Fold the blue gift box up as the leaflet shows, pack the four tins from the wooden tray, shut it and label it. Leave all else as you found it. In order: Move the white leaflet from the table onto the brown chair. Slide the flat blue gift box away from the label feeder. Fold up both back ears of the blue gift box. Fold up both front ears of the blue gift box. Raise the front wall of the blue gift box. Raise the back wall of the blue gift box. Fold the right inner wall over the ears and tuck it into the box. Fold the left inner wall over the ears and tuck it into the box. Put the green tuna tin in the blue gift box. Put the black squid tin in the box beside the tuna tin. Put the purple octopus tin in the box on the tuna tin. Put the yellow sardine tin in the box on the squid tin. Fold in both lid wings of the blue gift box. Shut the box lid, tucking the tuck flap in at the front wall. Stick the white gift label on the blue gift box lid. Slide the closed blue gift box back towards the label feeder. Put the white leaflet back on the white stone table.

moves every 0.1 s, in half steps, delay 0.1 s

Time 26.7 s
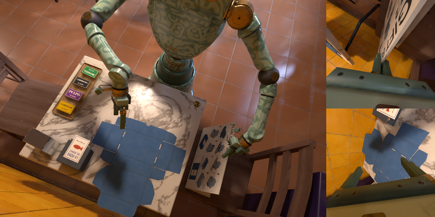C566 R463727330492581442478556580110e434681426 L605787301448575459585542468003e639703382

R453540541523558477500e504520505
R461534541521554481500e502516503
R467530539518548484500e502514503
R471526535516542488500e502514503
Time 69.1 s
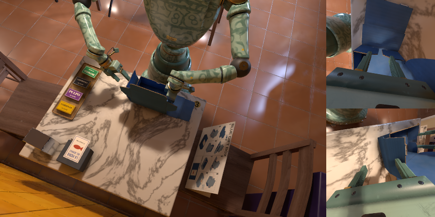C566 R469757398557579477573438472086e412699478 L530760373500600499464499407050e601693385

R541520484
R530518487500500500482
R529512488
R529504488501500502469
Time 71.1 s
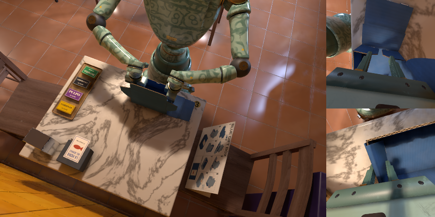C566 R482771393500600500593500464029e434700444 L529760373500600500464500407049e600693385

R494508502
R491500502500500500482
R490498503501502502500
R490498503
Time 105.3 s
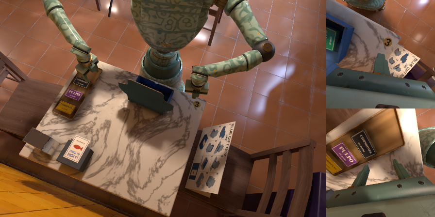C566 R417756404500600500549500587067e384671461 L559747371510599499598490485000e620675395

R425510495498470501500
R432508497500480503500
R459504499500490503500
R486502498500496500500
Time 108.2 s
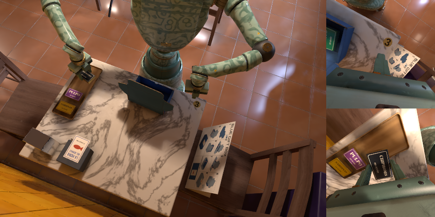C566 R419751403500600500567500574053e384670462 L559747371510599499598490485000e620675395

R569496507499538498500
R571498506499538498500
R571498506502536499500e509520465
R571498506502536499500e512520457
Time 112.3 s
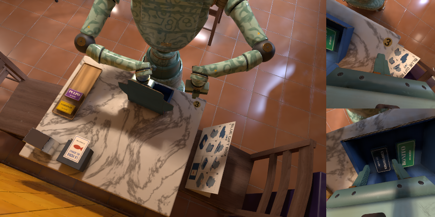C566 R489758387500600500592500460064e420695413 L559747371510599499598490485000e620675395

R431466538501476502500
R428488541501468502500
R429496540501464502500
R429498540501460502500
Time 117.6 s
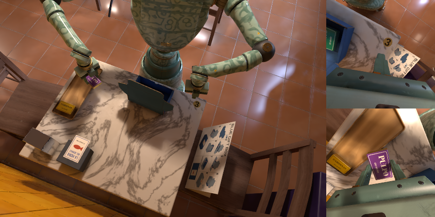C566 R427751398499600500577501563053e387676453 L559747371510599499598490485000e620675395

R590500531499538498500e513518467
R591498523499538498500
R593498512502540499500
R593500499502540499500
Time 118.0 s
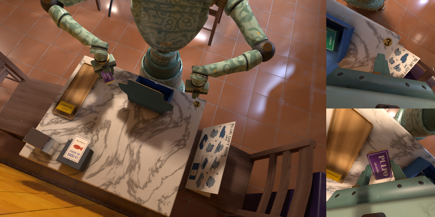C566 R449750404500600500593500536053e391682444 L559747371510599499598490485000e620675395

R593500483502538499500
R589498471500538497500
R587500463499540498500
R585500459499540498500
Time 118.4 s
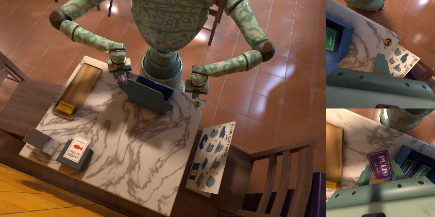C566 R466751400500600500599500512053e402689428 L559747371510599499598490485000e620675395

R585500459500538500500
R585500459500538500500
R585500457499538498500
R585498457499538498500
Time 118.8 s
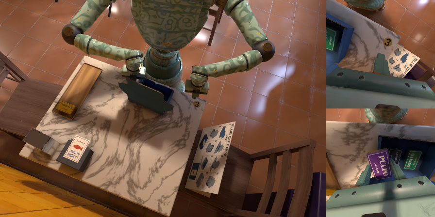C566 R486751389500600500598501480053e418692413 L559747371510599499598490485000e620675395

R584500458499536498500
R584500458499530498500
R582500459499518498500
R573498464
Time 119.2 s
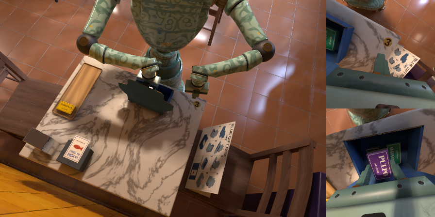C566 R502752381500600500592501461053e436692403 L559747371510599499598490485000e620675395

R542498480
R515498493
Re500508503
hold
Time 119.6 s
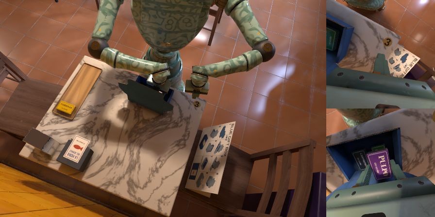C566 R510752377500600500592500460053e442693401 L559747371510599499598490485000e620675395

R498500501
R497504500
R497536500
R499566498
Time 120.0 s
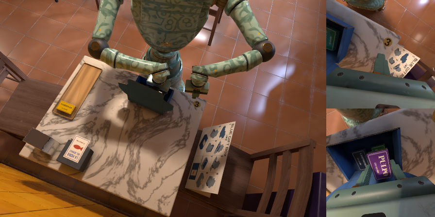C566 R509755377500600500592500460053e442695402 L559747371510599499598490485000e620675395

R500570500
R500554500
R500532500500502500500
R500516500500502500511
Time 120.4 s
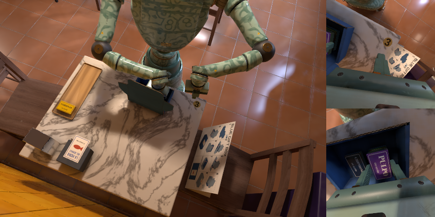C566 R509766377500600500592500460053e444701405 L559747371510599499598490485000e620675395

hold
hold
hold
R498494501
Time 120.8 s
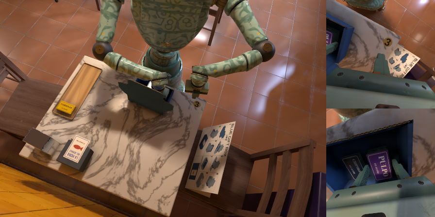C566 R510767377500600500591500459064e444702406 L559747371510599499598490485000e620675395

R497466502
R489434506
R465426520
R439436532500498500500
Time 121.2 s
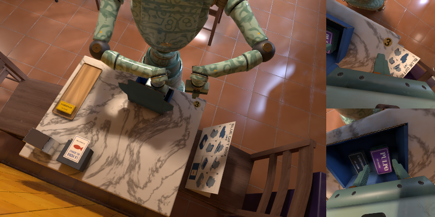C566 R506757379500600500591500459064e439696404 L559747371510599499598490485000e620675395

R418460544
R406482548501494502500
R407496550501480502500e412496553
R410498547501468502500e418498561
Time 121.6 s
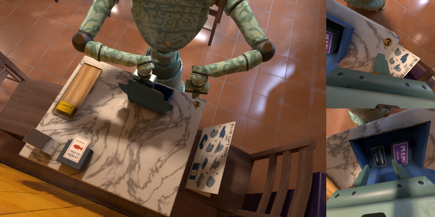C566 R488751388500600499594500465064e420692412 L559747371510599499598490485000e620675395

R414500546501462502500
R413500545501462502500
R413498545501462502500
R413498545501462502500
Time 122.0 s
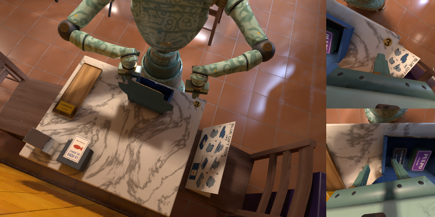C566 R470751397500600500600500493064e404689426 L559747371510599499598490485000e620675395

R413498545501462502500
R412498540501462502500
R410500527500462500500
R409502510500460500500
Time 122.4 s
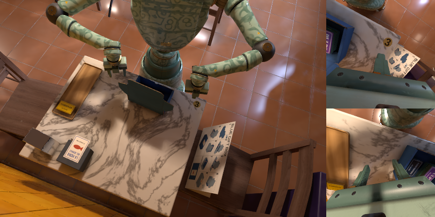C566 R448751405501600500597500524064e391682443 L559747371510599499598490485000e620675395

R411504486501460502500
R416506464500462503500
R421508450498462501500
R423508443500462500500
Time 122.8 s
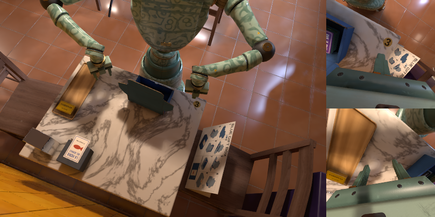C566 R433752399500600500588500547064e387677451 L559747371510599499598490485000e620675395

R423508443500462500500
R425508442498460501500
R426508444498460501500
R426508444498462501503
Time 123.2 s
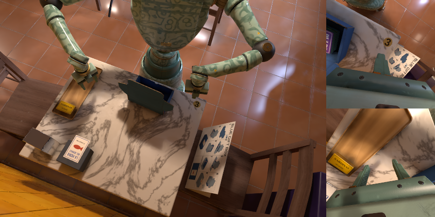C566 R415754385501600500569499573066e388678449 L559747371510599499598490485000e620675395

R426508441498462501500
R425510442498462501500
R426510444498460501500
R427508442500462503500
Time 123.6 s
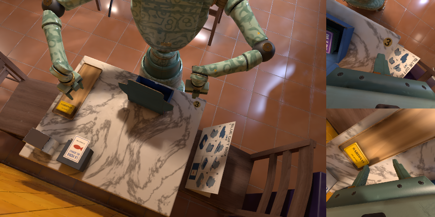C566 R399757372501600500546499589067e391681443 L559747371510599499598490485000e620675395

R431508444500470503500
R440508453498480501500
R464504473
hold
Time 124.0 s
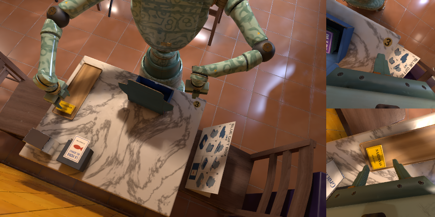C566 R388758364501600500535499594067e396684434 L559747371510599499598490485000e620675395

hold
hold
R500500500
hold
R500516497
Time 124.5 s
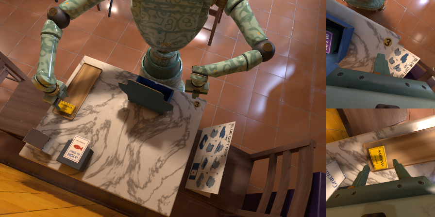C566 R388758364500600500535500594067e396684434 L559747371510599499598490485000e620675395

R498546494500504500500
R497564492
R496558495
R499540498
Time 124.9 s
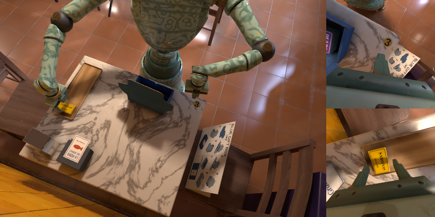C566 R388768363501600500537499593067e401690429 L559747371510599499598490485000e620675395

R500520500
R500506500498502501460
R501500502498500501460
R500500503500500500460
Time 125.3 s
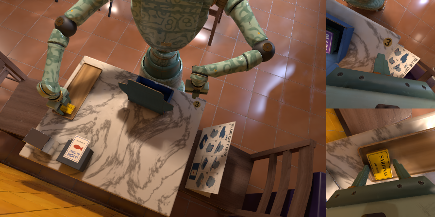C566 R388772363500600500537500593053e402691429 L559747371510599499598490485000e620675395

R500500503500500500490
R500500500500500500490
R500500500500500500490
R501482502
